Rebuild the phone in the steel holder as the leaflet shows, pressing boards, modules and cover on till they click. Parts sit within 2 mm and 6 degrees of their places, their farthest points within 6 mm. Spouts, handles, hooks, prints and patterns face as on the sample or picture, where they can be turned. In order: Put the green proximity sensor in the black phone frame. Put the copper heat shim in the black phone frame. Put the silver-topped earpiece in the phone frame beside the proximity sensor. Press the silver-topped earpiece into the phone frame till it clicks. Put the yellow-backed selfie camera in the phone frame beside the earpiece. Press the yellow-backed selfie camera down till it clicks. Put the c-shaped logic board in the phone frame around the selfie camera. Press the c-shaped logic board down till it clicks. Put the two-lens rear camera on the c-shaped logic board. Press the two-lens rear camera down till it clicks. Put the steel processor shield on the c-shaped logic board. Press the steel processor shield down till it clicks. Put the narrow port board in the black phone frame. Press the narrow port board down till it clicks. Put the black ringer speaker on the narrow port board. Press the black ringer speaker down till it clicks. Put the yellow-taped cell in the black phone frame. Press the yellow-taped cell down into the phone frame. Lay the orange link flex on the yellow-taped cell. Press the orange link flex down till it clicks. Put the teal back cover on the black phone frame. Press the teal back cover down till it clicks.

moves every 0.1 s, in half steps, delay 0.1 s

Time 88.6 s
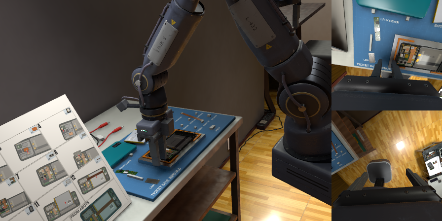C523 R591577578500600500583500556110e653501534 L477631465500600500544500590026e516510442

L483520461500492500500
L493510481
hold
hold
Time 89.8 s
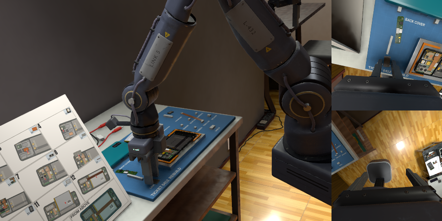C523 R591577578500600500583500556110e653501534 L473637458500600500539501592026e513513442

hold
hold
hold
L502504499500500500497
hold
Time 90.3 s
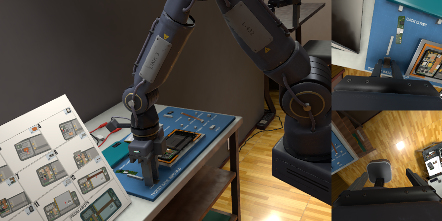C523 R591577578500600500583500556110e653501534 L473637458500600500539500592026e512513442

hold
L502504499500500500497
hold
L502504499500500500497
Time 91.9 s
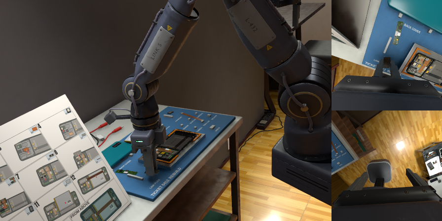C523 R591577578500600500583500556110e653501534 L474631464500600500514500599018e517509443

L507492559500420500500
L507496559500418500500
L509498558502418499500
L510500559502418499500
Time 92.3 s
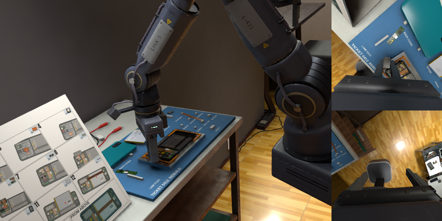C523 R591577578500600500583500556110e653501534 L475630476500600500458500591018e517509451

L509500558500422500500
L507500550500432500500
L505502539501448502500
L503506524501466502500
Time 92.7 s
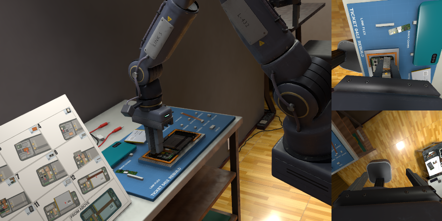C523 R591577579500600500583500556110e653501534 L476630487500600500420500560018e517510460

L503506510500484500500
hold
hold
hold
hold
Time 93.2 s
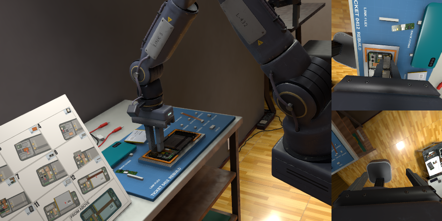C523 R591577578500600500583500556110e653501534 L476631488500600500416500555018e517511461

hold
L502502499
L501504497500498500500
L501504497
L501504497
hold
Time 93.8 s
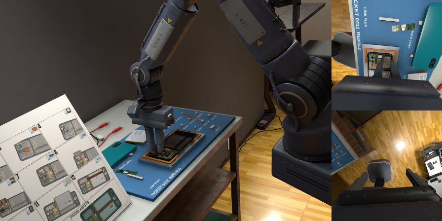C523 R591577578500600500583500556110e653501534 L476632488500600500416500554018e517511462

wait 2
L502498499500500500503
hold
L502496499
L502492499
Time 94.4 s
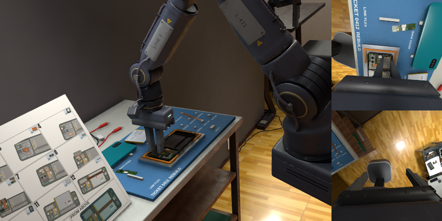C523 R591577578500600500583500556110e653501534 L476632488500600500416500554021e517511462

L502490499
hold
hold
hold
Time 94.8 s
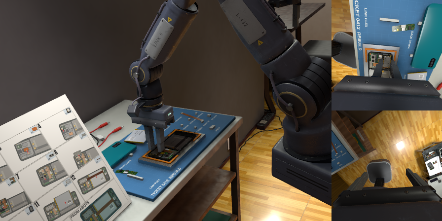C523 R591577578500600500583500556110e653501534 L476631488500600500416500554021e517511461

L502498499501500502479
hold
hold
hold
hold
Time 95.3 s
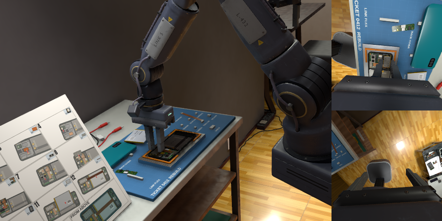C523 R591577578500600500583500556110e653501534 L476631488499600500416499554014e517511461

hold
hold
hold
L502504499
L502512499
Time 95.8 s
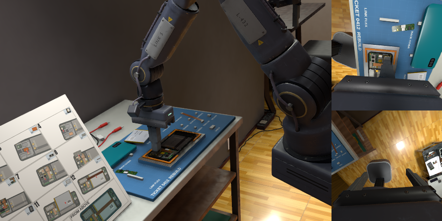C523 R591577578500600500583500556110e653501534 L476631488499600500416499554000e517511461

L502520499
L502526499
L502532499
L502532499
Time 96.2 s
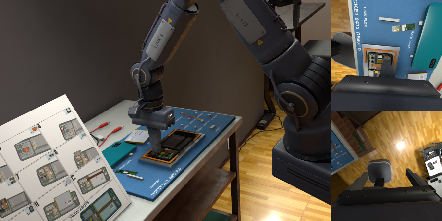C523 R591577578500600500583500556110e653501535 L476632488499600500416499554000e516511462

hold
hold
L503506498
L503484498
L503480498
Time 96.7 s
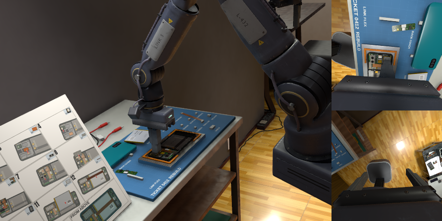C523 R591577579500600500583500556110e653501534 L476632488499600500416500554000e517511462

hold
hold
hold
L495498496500510500522
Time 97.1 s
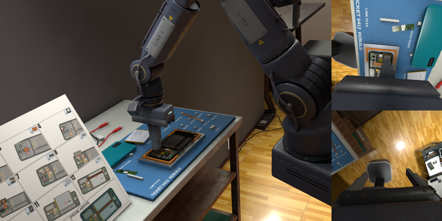C523 R591577578500600500583500556110e653501534 L477630488500600500416500554000e518510461

L487498489500524500500
L474498481500546500500
L465498472500566500500
L459500467500578500500
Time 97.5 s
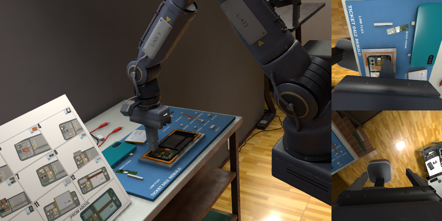C523 R591577578500600500583500556110e653501534 L473630485500600500431500572004e515511458

L456500466500584500500
L455500464500586500500
L455500464500586500500
L457508468500582500500
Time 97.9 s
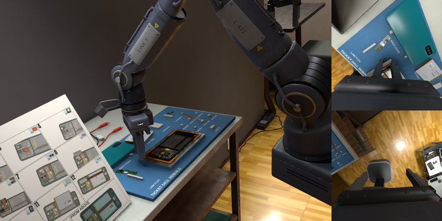C523 R591577578500600500583500556110e653501534 L463630478500600500484500599022e510515451

L461516470500576500500
L469520476500558500500
L482516485501536502500e482518485
L494510494501518502500e489510490
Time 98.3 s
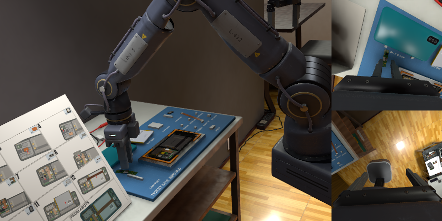C523 R591577578500600500583500556110e653501534 L455633473501600500531500595022e505520448

hold
hold
hold
L502498499
hold
